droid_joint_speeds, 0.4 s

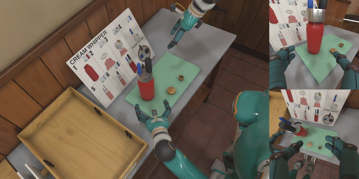R joints 141 63 -121 113 103 -43 143, 511 -109 294, 41 22 -88, 32 -94 -8, 60, tips 0 -39 146, 12 38 147, -12 38 147. L joints 9 2 4 126 -135 64 -127, 465 112 111, 72 -61 -34, -65 -76 0, 105, tips 0 61 145, 12 -60 147, -12 -61 147. Torso joints 467. Base. Camera 187 417 892, 42 -35 -84, -77 -63 -12

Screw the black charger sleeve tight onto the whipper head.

[0.01, 0.04, -0.01, 0.04, -0.03, 0.00, 0.01, 0.52, 0.000, 0.000, 0.000, 0.000, 0.000, 0.000, 0.000, 0.000, 0.000, -0.03, 0.02, 0.02, 0.05, 0.02, 0.02, 0.01, 0.16, 0.000, 0.000, 0.000, 0.000, 0.000, 0.000, 0.000, 0.000, 0.000, 0.000, 0.000, 0.000, 0.000]
